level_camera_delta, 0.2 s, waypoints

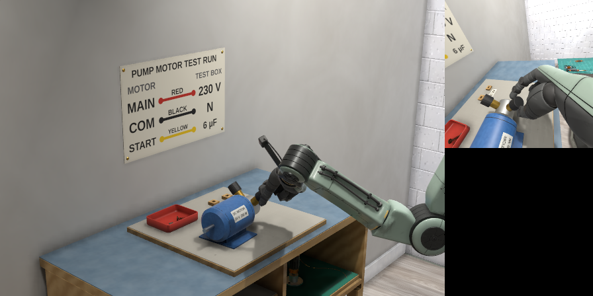R 111 632 1577, -57 71 43, 65 6 76, 0, tips 3 43 148, 38 69 150, 8 54 84, -14 50 75. Base. Camera 751, 0 30 95, 100 0 0

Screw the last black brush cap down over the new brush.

R501500500500500500500t512511499i493487496m500500500r500500499 B500500500
